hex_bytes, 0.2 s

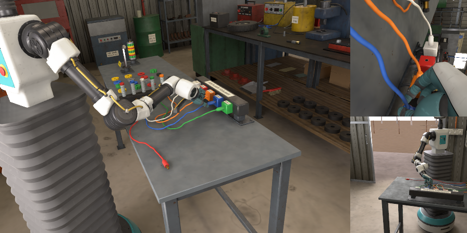R 98 546 1201, 69 68 26, -35 0 94, 0, tips 16 36 124, 16 57 125, 6 44 72, -10 40 63, -22 40 57. Base. Camera 1474, -4 44 89, 100 9 0

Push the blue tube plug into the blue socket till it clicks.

7FF805804800800800D697FD7E38037FC8137FC8008008008008008007FE7F780F800800800
